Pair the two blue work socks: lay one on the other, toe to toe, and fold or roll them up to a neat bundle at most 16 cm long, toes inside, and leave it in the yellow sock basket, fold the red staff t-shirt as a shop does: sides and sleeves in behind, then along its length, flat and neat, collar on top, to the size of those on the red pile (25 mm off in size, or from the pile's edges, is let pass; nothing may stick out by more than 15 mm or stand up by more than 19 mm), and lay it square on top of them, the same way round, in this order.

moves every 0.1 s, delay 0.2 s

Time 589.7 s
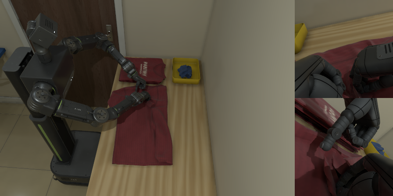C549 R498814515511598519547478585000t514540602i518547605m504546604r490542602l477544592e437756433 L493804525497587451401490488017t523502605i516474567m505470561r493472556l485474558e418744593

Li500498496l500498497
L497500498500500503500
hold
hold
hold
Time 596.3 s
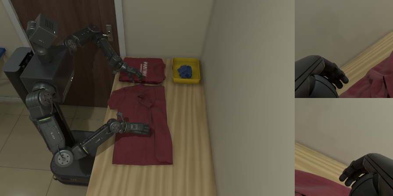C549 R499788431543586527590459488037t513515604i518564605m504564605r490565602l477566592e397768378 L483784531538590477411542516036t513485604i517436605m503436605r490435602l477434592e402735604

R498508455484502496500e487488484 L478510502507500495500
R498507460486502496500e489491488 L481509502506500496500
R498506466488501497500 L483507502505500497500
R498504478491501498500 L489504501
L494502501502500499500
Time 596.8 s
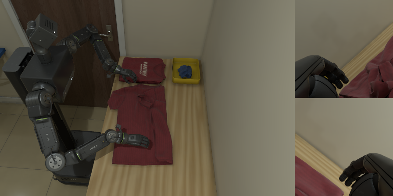C549 R499791409549587503587451497037t513515604i518564605m504564605r490565602l477566592e391763371 L474788533545588487414547521036t513485604i517436605m503436605r490435602l477434592e398735605

hold
R499499499500500500500
R499499500
hold
hold
hold
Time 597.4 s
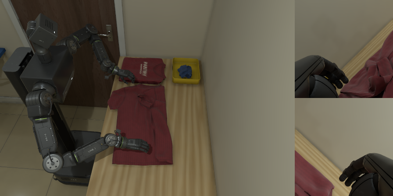C549 R499792406550587499587450498037t513515604i518564605m504564605r490565602l477566592e390763370 L473789533545588489414547522036t513485604i517436605m503436605r490435602l477434592e398735605

hold
R500500501
hold
hold
R499499500
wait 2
R492500503500501499500 L505503494500499501500
R484500508 L510506487501499503500
R475501512500502498500 L516508480501499504500
R470501515500502498500 L519510475501498505500e527526481
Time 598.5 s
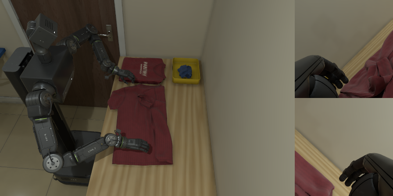C549 R498792407550586499586450498037t513515604i518564605m504564605r490565602l477566592e389764371 L474790532545589489414546521036t513485604i517436605m503436605r490435602l477434592e400737604

R467502517500502497500 L521511473501498505500
R467502517500502497500 L521513473502498505500
R469502516500502498500 L519513478502499504500
R472502515500503498500 L515513482501499503500
R476502514500503498500 L511514488
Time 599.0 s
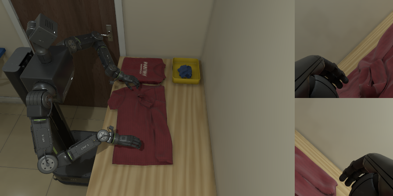C549 R484793414554584497584446495037t513515604i518564605m504564605r490565602l477566592e379768372 L483796521538592492410539520036t513485604i517436605m503436605r490435602l477434592e411748595

R480502513 L507515493
R483502511500502498500 L504517496
R484502510500502498500e491506506 L503518497
R486502509500503498500e492506507 L503518498
R487501508 L502518498
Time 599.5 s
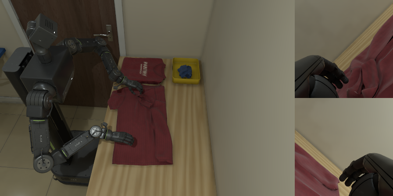C549 R477793418555583495583444493037t513515604i518564605m504564605r490565602l477566592e373771375 L487802518536593492409537519036t513485604i517436605m503436605r490435602l477434592e414754590

R489501508500502499500 L501516498
R490501507 L501513499
R493501504499501499500 L501508499
L500504500
hold
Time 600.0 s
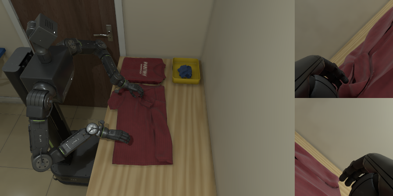C549 R472794422557582493582443490037t513515604i518564605m504564605r490565602l477566592e370773378 L488809517537593492409537519036t513485604i517436605m503436605r490435602l477434592e413757588

hold
hold
Lt500495500i500505500m500504500r500505500l500504500
hold
Li500506500m500504500l500504500
Lt500497500i500506500m500504500r500504500l500504500
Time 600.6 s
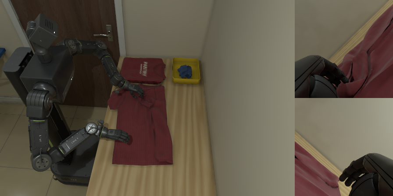C549 R471794422557582493581442490037t513515604i518564605m504564605r490565602l477566592e369773378 L488809517537593492409537519030t513482604i517439605m503439605r490439602l477437592e413757588

Lt499497501i500506500m500504501r500504500l500505500
Li500506499m500504500r500504500l500505500
Lt500496500i500506500m500505500r500504500l500505500
Lt500495500i500505500m500506500r500504500l500505500
Lt500494499i500504500r500504500l500506500
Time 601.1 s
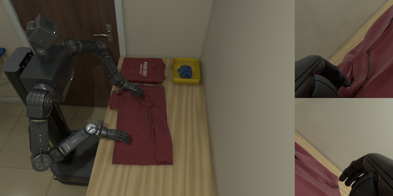C549 R471794422557582493581442490037t513515604i518564605m504564605r490565602l477566592e369773378 L488809517537593492409537519019t512478605i517448605m503445605r490444602l477443592e413757588

Lt500495500i500506500m500505500r500504500l500506500
Lt500495500i500505500m500506500r500504500l500506500
Lt500496500i500506500m500506500r500504500l500506500
Lt500495500i500506499m500506500r500504500l501506500
Lt500495500i500506499m500506500r500504500l501506500
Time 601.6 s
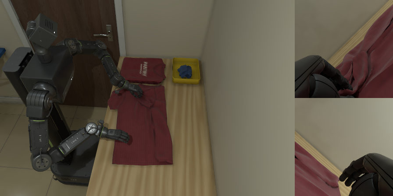C549 R471794422557582493581442490037t513515604i518564605m504564605r490565602l477566592e369773378 L488809517537593492409537519004t513471605i517455606m503453606r490450602l476452592e413757588

Lt500494499i500505498m500506499r500504500l501506500
Lt500492499m500506499r500504500
Lt501492498i500504499m501503499r500508500
Lt501485495i499506497m501505497
Lt502479492i499510496m501507496
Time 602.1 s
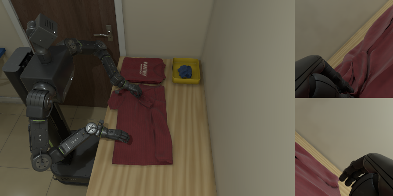C549 R471794422557582493581442490037t513515604i518564605m504564605r490565602l477566592e369773378 L488809517537593492409537519000t512471606i518460605m503458607r489457602l477460592e413757588

L500496501t502479492
L501489502
L502481503
L502475503i495507497
L503470504e505483508
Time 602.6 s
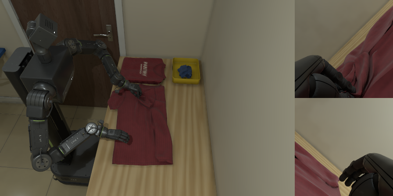C549 R471794422557582493581442490037t513515604i518564605m504564605r490565602l477566592e369773378 L489806518537593492409537519000t513469605i521461604m502457606r490462602l477460592e414756589

L504467505
L505466506i498509496
L506466506
L507466506
L510466507
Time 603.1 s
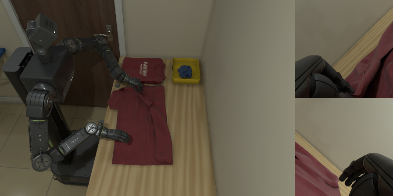C549 R471794422557582493581442490037t513515604i518564605m504564605r490565602l477566592e369773378 L491793520537593492409537519000t512469605i520460605m502457606r490462602l477460592e415749592

L514465508500501499500
L518464509
L521464509500502498500
L522465508499502498500
L521468508499502498500
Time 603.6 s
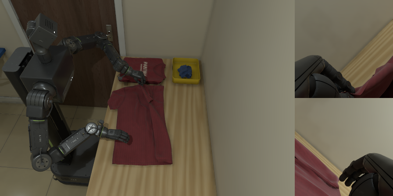C549 R471794422557582493581442490037t513515604i518564605m504564605r490565602l477566592e369773378 L497779523537592492410538520000t512469605i520461605m502457606r490462602l477460592e417742595

L519471507499502498500e507486501
L514478506e506488501
hold
L502494501500500499500
hold
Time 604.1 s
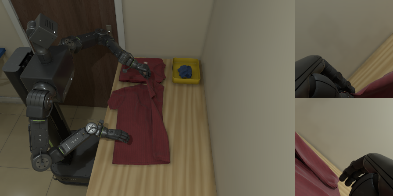C549 R471794422557582493581442490037t513515604i518564605m504564605r490565602l477566592e369774378 L505768526539592490411540522000t512469605i520461605m502457606r490462602l477460592e420736595

hold
L499499500
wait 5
B501500500
B508498500
B520496500
B532493501
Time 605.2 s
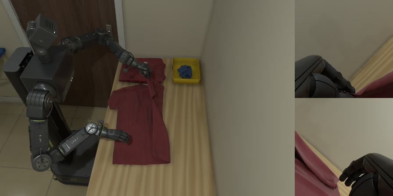C549 R472794422557582493581442490037t513515604i518564605m504564605r490565602l477566592e371774377 L505768526540591490411541522000t512469605i520461605m502457606r490462602l477460592e421736595

R504502499 B542491501
B549490501
B552490501
B550490501
B545490501
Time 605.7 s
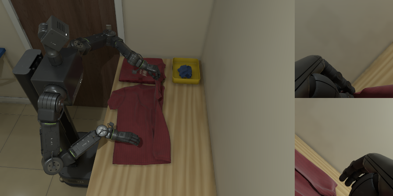C549 R493794416557582493581442491037t513515604i518564605m504564605r490565602l477566592e394774371 L526768520539591490411541522000t512469605i520461605m502457606r490462602l477460592e443736589

B536492501
B525495501
B512498500
hold
hold
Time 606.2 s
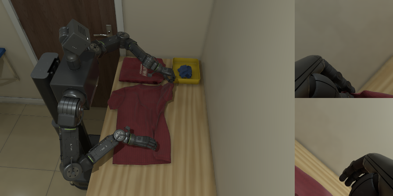C549 R513795411557582493581443491037t513515604i518564605m504564605r490565602l477566592e410774366 L545768515539591490411540522000t512469605i520461605m502457606r490462602l477460592e459736584

hold
hold
hold
hold
hold
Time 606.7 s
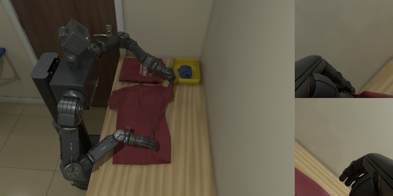C549 R512794411557582493581442491037t513515604i518564605m504564605r490565602l477566592e410774367 L545768515540591490411541522000t512469605i520461605m502457606r490462602l477460592e459736584

hold
hold
hold
hold
hold
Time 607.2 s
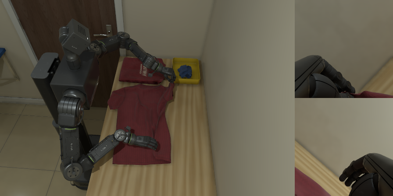C549 R512794411557582493581442491037t513515604i518564605m504564605r490565602l477566592e410774367 L545768516540591490411541522000t512469605i520461605m502457606r490462602l477460592e459736584

hold
L507500501
L516501501500500499500
L525502502
L529502503500501498500
L533502503
